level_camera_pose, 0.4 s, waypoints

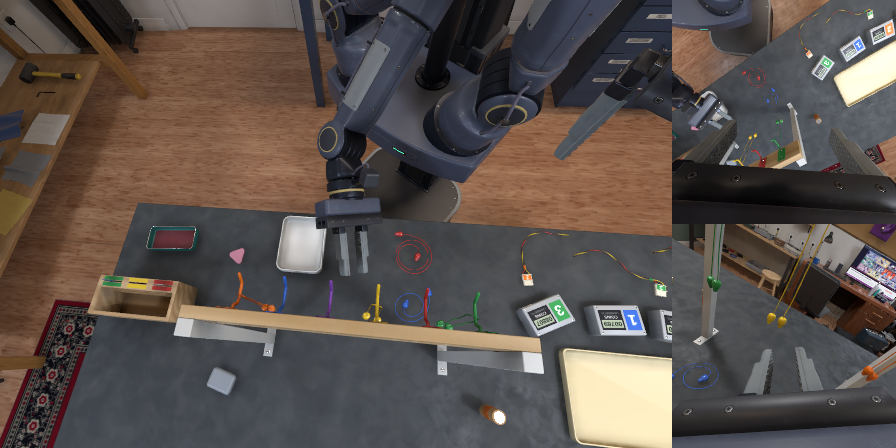R -5 562 137, 7 34 -94, -85 -47 -24, 26. L 233 249 126, 0 100 0, 74 0 -67, 110. Camera 1570, -6 93 36, 100 6 0
R499640284507534406415453476026 L558562282500600500574500433110

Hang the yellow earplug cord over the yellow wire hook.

R498639297508535407416452475026
